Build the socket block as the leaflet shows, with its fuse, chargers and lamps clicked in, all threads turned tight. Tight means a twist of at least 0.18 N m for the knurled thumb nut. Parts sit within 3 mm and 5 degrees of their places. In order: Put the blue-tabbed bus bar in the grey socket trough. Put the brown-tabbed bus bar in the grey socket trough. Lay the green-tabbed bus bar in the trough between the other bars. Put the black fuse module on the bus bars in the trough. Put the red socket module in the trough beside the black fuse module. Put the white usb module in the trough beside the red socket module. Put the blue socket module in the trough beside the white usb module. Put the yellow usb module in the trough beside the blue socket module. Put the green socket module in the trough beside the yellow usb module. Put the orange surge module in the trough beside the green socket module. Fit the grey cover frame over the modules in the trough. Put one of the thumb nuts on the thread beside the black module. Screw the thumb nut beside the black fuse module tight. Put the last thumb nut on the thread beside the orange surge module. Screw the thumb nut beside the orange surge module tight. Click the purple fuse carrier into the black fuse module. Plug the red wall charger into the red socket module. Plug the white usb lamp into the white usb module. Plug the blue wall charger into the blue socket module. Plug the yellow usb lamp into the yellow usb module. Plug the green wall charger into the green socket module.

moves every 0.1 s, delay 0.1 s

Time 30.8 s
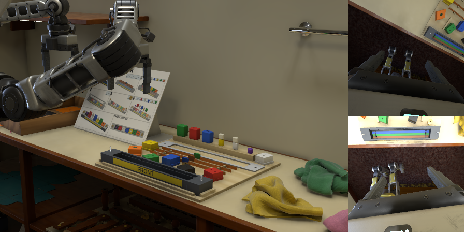C514 R468573600500600500586500449110e468538531 L409572661500600500586500449110e338529672

hold
R500498500 L500498500
R500493500e500493500 L500493500e500493500
R500486500e500486500 L500486500e500485500
R500480500e500480500 L500480500e500480500
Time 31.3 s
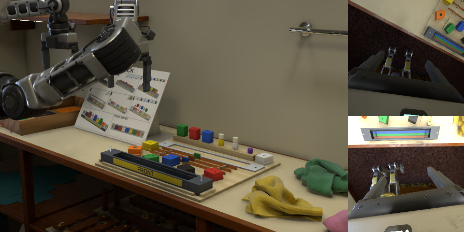C514 R468571600500600500586500449110e468537531 L409570662500600500586500449110e338528672

R500476500e499477500 L500476500e500478499
R500474500e499476501 L500474500e500478499
R500477500e500478500 L500477500e500479500
R500479500e500479500 L500478500e500479500
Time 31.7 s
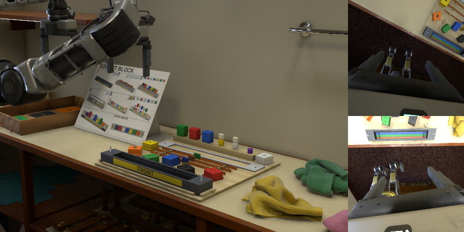C514 R468560600500600500586500449110e468527531 L409559662500600500586500449110e338518671

R500481500e500480500 L500481500e500480500
R500481500e500481500 L500481500e500480500
R500481500e500481500 L500481500e500480500
R500480500e500480500 L500480500e500480500
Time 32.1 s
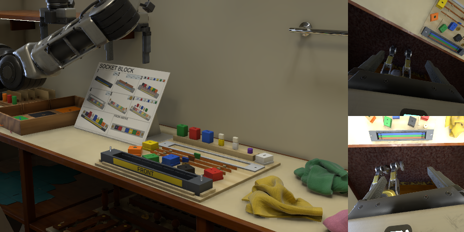C514 R468551600500600500586500449110e468518531 L409551662500600500586500449110e338509671

R500480500e500480500 L500480500e500480500
R500480500e500480500 L500480500e500480500
R500481500e500481500 L500481500e500480500
R500484500e501482499 L500484500e500482501
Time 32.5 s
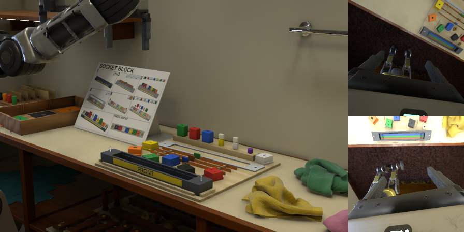C514 R468542600500600500586500449110e468509531 L409542662500600500586500449110e338500671

R500489500e502486499 L500489500e500484502
L500495500
hold
hold
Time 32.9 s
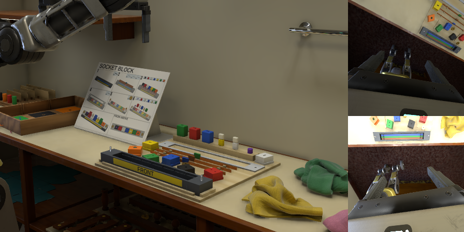C514 R468539600500600500586500449110e468503531 L409538661500600500586500449110e338494672

hold
hold
hold
B500500497
B500500492
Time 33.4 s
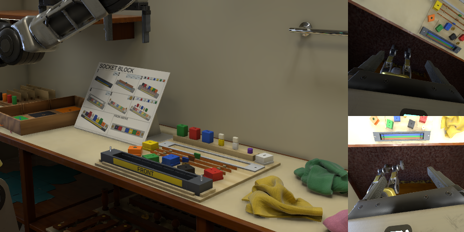C514 R468539600500600500586500449110e468503531 L409538661500600500586500449110e338494672

B500500485
B500500479
R500500499 B500500473
B500500468
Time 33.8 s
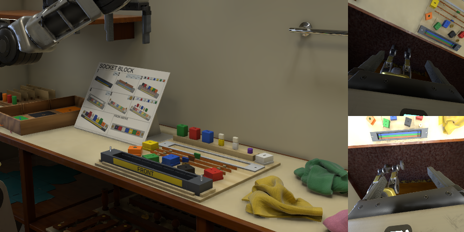C514 R469539594500600500583500444110e466503526 L413538659500600500583500445110e342494672

B500500462
L501500499 B500500457
B500500451
B500500446
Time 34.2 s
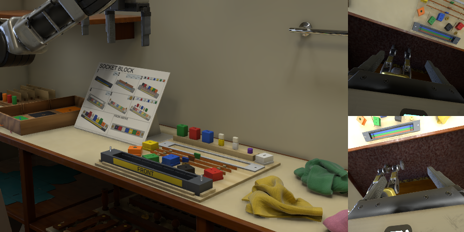C514 R470539580500600500576500435110e460504513 L423538651500600500576500435110e353494673

R500499499 B500500442
B500500438
B500500434
B500500430
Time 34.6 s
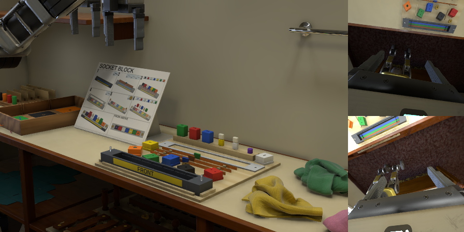C514 R469538559500600500563500422110e447504496 L435538637500600500563500422110e370494672

B500500427
R500500499 B500500424
B500500421
B500500419
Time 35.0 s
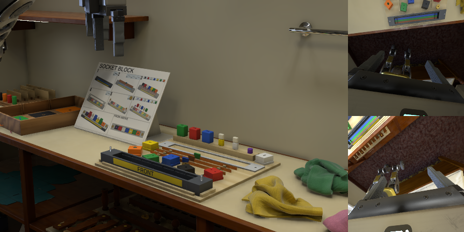C514 R462539533500600500544500410110e427504477 L446538617500600500544500410110e391494666

B500500417
B500500416
B500500416
B500500416
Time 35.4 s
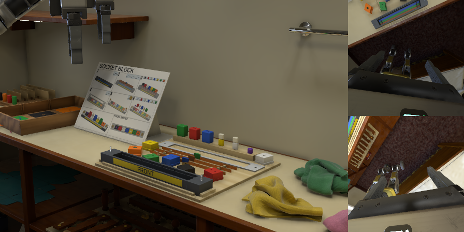C514 R445539504500600500516500401110e392504459 L454538589500600500517500401110e416494650

B500500415
B500500415
B500500417
B500500418
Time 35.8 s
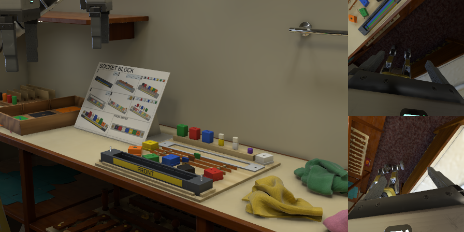C514 R423539483500600500491500400110e361504453 L454538563500600500491500400110e433494631

L500500500 B500500420
B500500422
B500500425
B500500428
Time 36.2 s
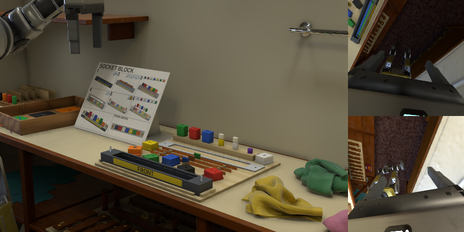C514 R402539471500600500470500405110e338504454 L449538542500600500470500405110e442494616

B500500431
B500500435
B500500439
R501500500 B500500443
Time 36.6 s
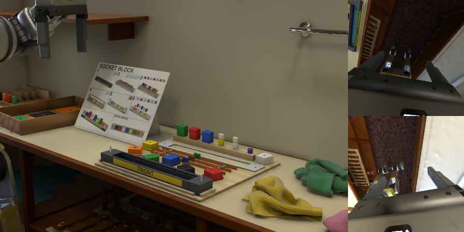C514 R376539463500600500449500414110e307504462 L438538522500600500449500414110e449494592

B500500448
B500500453
B500500459
B500500464
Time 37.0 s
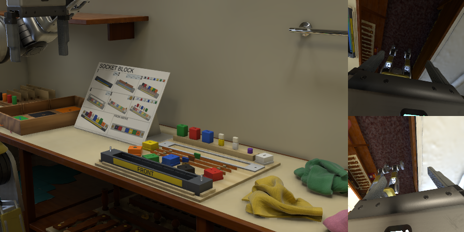C514 R361539461500600500438500422110e294504468 L430538511500600500438500421110e450494581

L501500501 B500500469
B500500475
R501500501 B500500482
B500500488
